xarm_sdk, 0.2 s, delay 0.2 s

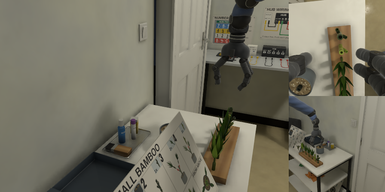R 277 -932 258, 0 -1 -100, -76 65 -1, 78, tips 0 -57 177, 15 43 178, -15 43 178. Base. Camera 733 18 613, -8 -92 -39, -100 9 -1
arm.set_servo_cartesian([276.8, -931.6, 258.5, -179.7, -0.4, -130.4])
arm.set_gripper_position(433)
arm.move_thumb(0.0, -56.7, 176.7)
arm.move_index(15.2, 43.4, 178.0)
arm.move_middle(-15.2, 43.4, 178.0)
base.move(0.0, 0.0, 0.0)

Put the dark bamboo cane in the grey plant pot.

arm.set_servo_cartesian([242.1, -949.8, 218.9, -180.0, -0.6, -126.6])
arm.set_gripper_position(245)
arm.move_thumb(0.0, -38.5, 176.7)
arm.move_index(15.2, 25.4, 178.1)
arm.move_middle(-15.2, 25.4, 178.1)
base.move(-0.1, 0.1, 0.0)
